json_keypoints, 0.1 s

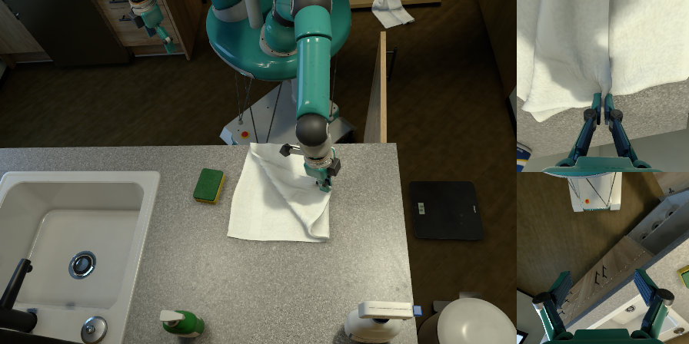R 435 59 1078, 0 0 -100, 0 100 0, 96. L 367 655 903, -4 13 -99, -94 -33 0, 4. Camera 701 983 1821, -22 -46 -86, -75 64 -15
{"right": {"points": [434.8, 59.2, 1197.6, 434.6, 1.2, 1077.6, 434.6, 117.1, 1077.6]}, "left": {"points": [372.2, 639.0, 1021.5, 355.6, 651.1, 902.7, 378.3, 659.0, 902.7]}}

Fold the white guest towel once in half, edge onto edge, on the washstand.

{"right": {"points": [434.5, 59.1, 1197.7, 434.4, 1.1, 1077.7, 434.4, 117.1, 1077.7]}, "left": {"points": [372.5, 638.9, 1025.3, 359.3, 652.1, 906.3, 378.4, 658.4, 906.6]}}
